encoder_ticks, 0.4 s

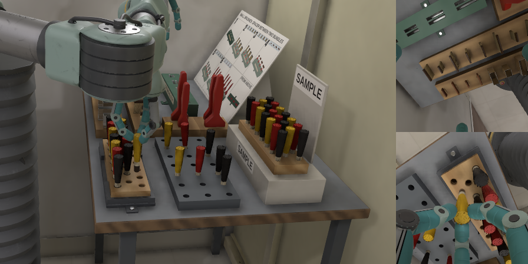R joints 87 48 -87 125 -128 112 105, 407 -209 141, 1 0 -100, -42 91 -1, 14, tips 0 -15 145, 13 8 145, -12 7 145. L joints 106 39 -99 80 -116 115 -88, 565 268 249, 0 0 -100, 0 -100 0, 142, tips 0 82 147, 71 -41 147, -71 -41 147. Torso joints 318. Base. Camera 188 -1100 557, 33 85 -40, 94 -32 10
3039,2600,1059,3465,588,3324,3239,14,0,-15,145,13,8,145,-12,7,145,3257,2495,927,2962,726,3356,1051,142,0,82,147,71,-41,147,-71,-41,147,318,0,0,2048

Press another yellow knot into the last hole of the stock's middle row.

3012,2604,1056,3495,570,3312,3269,0,0,2,136,-9,-7,129,9,-5,131,3257,2495,927,2962,726,3356,1051,142,0,82,147,71,-41,147,-71,-41,147,318,0,0,2048
